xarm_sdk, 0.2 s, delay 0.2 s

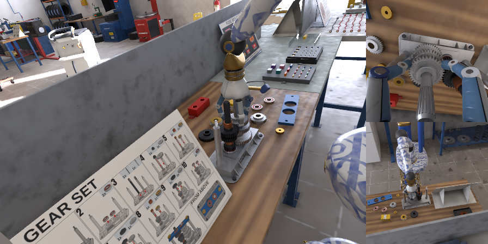R 505 -48 130, 0 0 -100, 36 93 0, 64, tips 0 -42 146, 34 20 146, -33 20 146. Base. Camera 230 541 555, 56 -63 -54, -81 -57 -17
arm.set_servo_cartesian([505.3, -47.5, 129.7, -179.8, 0.1, 158.9])
arm.set_gripper_position(385)
arm.move_thumb(0.0, -42.3, 146.1)
arm.move_index(34.1, 20.3, 146.4)
arm.move_middle(-33.2, 19.7, 146.4)
base.move(0.0, 0.0, 0.0)

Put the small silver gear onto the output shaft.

arm.set_servo_cartesian([505.5, -47.4, 142.8, -179.8, 0.1, 158.9])
arm.set_gripper_position(420)
arm.move_thumb(0.0, -45.9, 146.4)
arm.move_index(36.6, 21.9, 146.8)
arm.move_middle(-36.1, 21.3, 146.8)
